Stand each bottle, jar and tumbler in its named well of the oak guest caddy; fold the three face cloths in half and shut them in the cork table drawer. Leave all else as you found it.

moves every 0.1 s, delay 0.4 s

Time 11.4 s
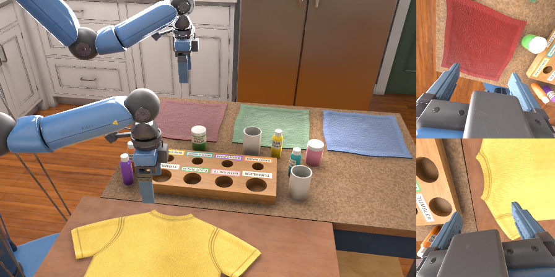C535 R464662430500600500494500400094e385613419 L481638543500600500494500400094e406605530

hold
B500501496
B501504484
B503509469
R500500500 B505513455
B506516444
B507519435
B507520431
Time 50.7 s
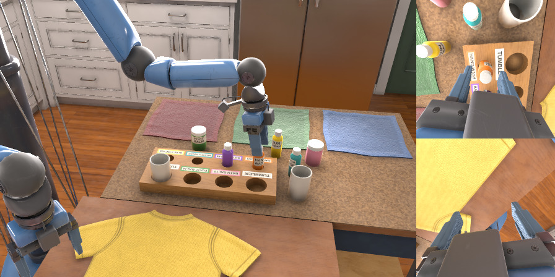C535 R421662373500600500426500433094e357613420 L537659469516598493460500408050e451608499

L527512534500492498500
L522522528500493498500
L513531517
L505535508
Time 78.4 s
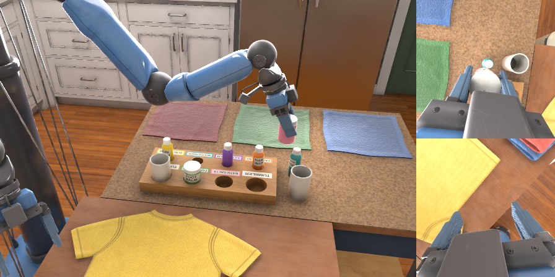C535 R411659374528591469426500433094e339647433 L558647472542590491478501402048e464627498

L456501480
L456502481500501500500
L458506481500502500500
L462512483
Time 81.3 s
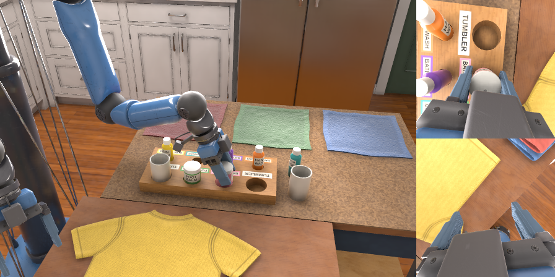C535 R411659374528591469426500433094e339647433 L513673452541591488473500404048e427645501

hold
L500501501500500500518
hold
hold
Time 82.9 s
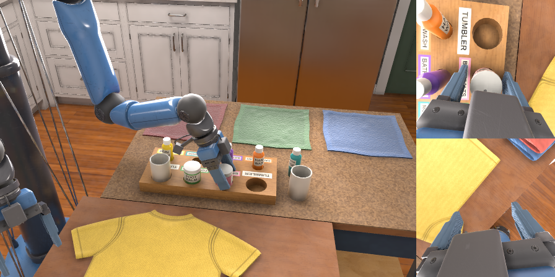C535 R411659374528591469426500433094e339647433 L513674452541590488473500404066e426645502

L537483496501500502500
L545493495501500503505
L547496495501500503500
L547496495501500502500
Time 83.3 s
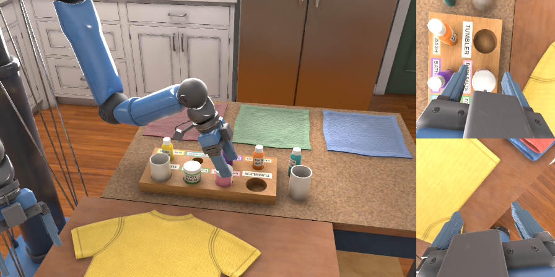C535 R411658374528591469426500433094e339647433 L515662452541591488473499404066e431643498

L547496495500500502500
L547497495500500502505
L547502495501500503500
L543509496501500503500
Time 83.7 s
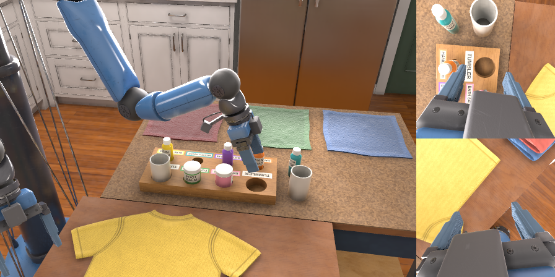C535 R411659374528591469426500433094e339647433 L534657450537593490473500404071e448635491

L531522497
L517533498
L506534499
L501528499
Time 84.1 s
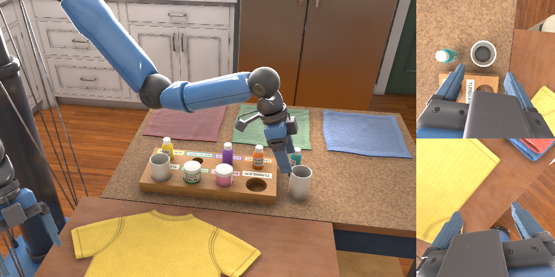C535 R411659374528591469426500433094e339647433 L555657447532594491474500404076e466622486

L499522500
L499515500
hold
L500502500
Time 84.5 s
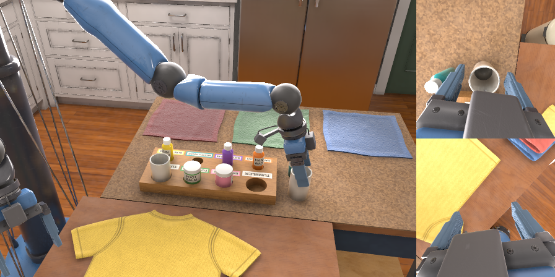C535 R411659374528591469426500433094e339647433 L564669447531595492474500404076e473614485

hold
hold
L499499500500500500497
hold
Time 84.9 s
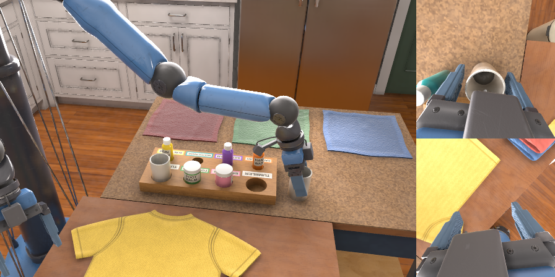C535 R411659374528591469426500433094e339647433 L564676447531595491474500404076e473614485

hold
hold
hold
L500500500500500500497
hold
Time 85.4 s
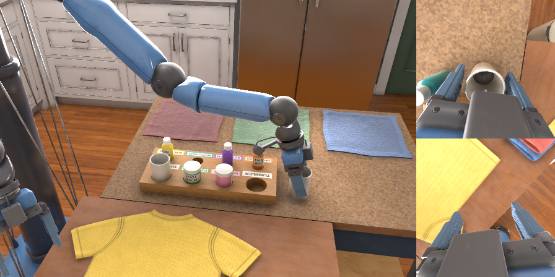C535 R411659374528591469426500433094e339647433 L564676447531595491474500404076e472614485

L500499500500500500497
hold
L500500500500500500497
L500500500
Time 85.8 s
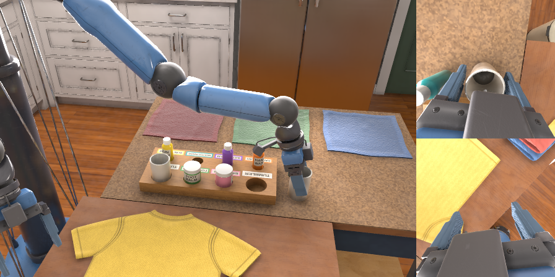C535 R411659374528591469426500433094e339647433 L564676447531595491473500404070e473614485

L500499500500500500497
hold
L500500500500500500497
hold
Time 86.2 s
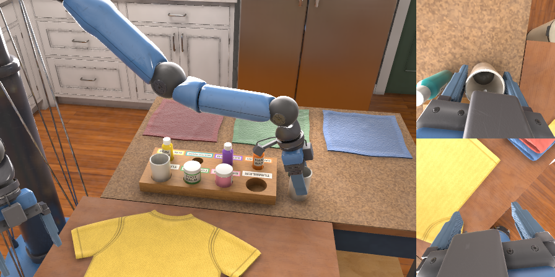C535 R411659374528591469426500433094e339647433 L564676447531595491474500404064e473614484

L499500500500500500497
hold
L500500500500500500497
hold
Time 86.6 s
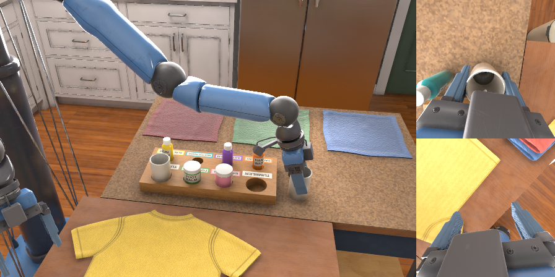C535 R411659374528591469426500433094e339647433 L564676447531595491474500404058e473614484

hold
L500500500500500500497
hold
hold
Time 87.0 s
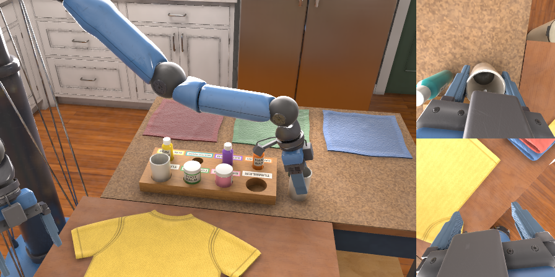C535 R411659374528591469426500433094e339647433 L564676447531595491474500404058e473614484

hold
L500501499
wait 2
L500494500
L500487500
L500479500
L497474501
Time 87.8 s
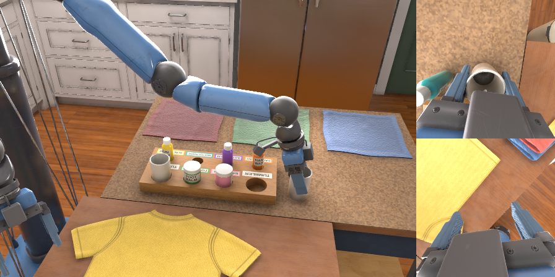C535 R411658374528591469426500433094e339647433 L564676447532595492474500404057e473614484

L487472501
L475476501
L465486502
L459495503
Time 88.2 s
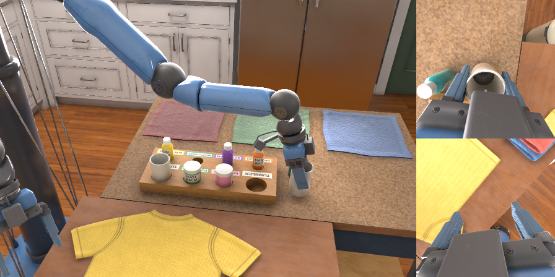C535 R411659374528591469426500433094e339647433 L564669446531595491474500404057e472614484

L459500503
L462502503500501500500
L470505503
L478509502
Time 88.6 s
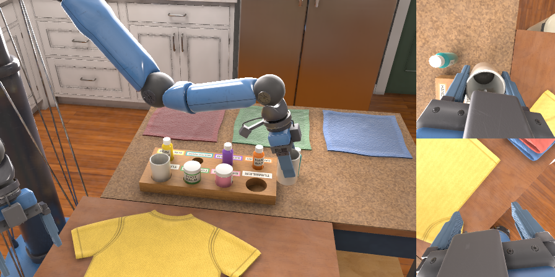C535 R411659374528591469426500433094e339647433 L552661447532594491473500404057e465622486

L488511501
L495510500
L499505500500500501500
hold
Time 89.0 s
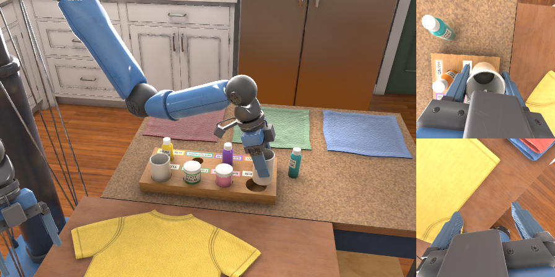C535 R411659374528591469426500433094e339647433 L537663448532594491473500404057e453632490

hold
hold
hold
L499500500
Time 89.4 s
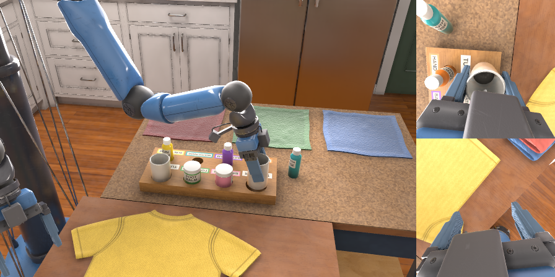C535 R411659374528591469426500433094e339647433 L535666448531595491472500404057e450634491

L498501500
L497501500
L498502500
L499504500
L500505500
L500504500
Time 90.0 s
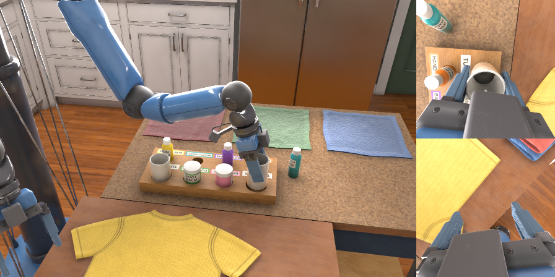C535 R411659374528591469426500433094e339647433 L535666448531595491473500404057e450634491

L500504501
L500504501
L500504500
L500504500
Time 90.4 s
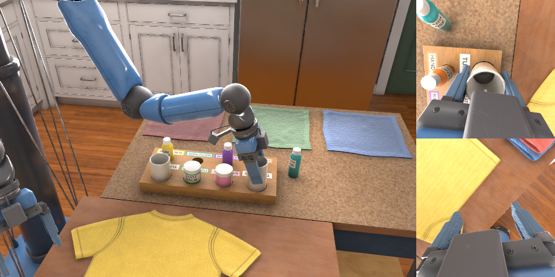C535 R411659374528591469426500433094e339647433 L534668448531595491472500404057e449635491

L499504500
L499504500
L500504500
L500504500
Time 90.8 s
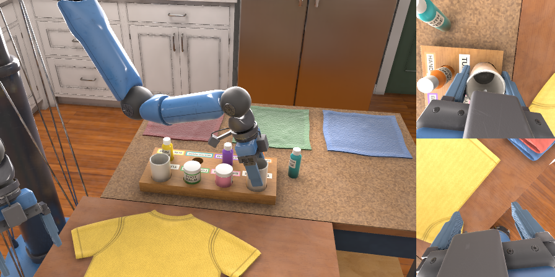C535 R411659374528591469426500433094e339647433 L534670448531595491473500404057e449635491

L500504500
L500504500
hold
L499502501
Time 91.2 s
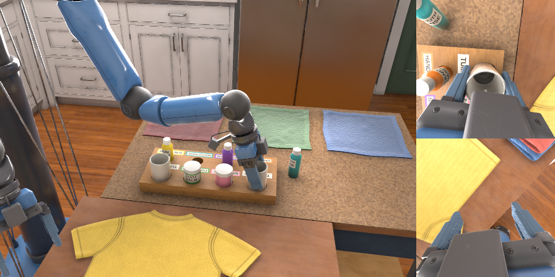C535 R411659374528591469426500433094e339647433 L534672448531595491473500404057e448635491

hold
hold
L500500500500500500500
hold
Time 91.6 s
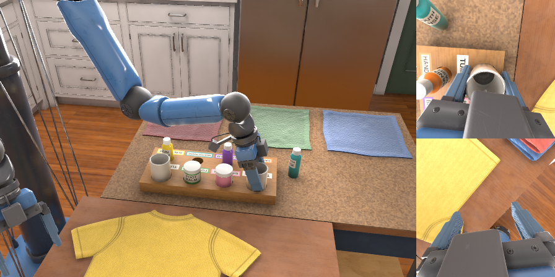C535 R411659374528591469426500433094e339647433 L534674448531595491473500404057e448636492

hold
hold
L500499500
hold
hold
hold
L500500500500500500516
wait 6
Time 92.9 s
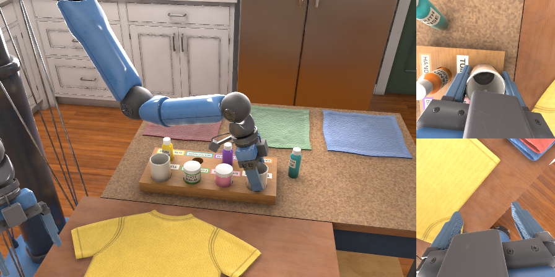C535 R411659374528591469426500433094e339647433 L535674448531595491473500404057e448635492

hold
L499494501
L498487501
L499479500
L501472501500500500497
L507467504
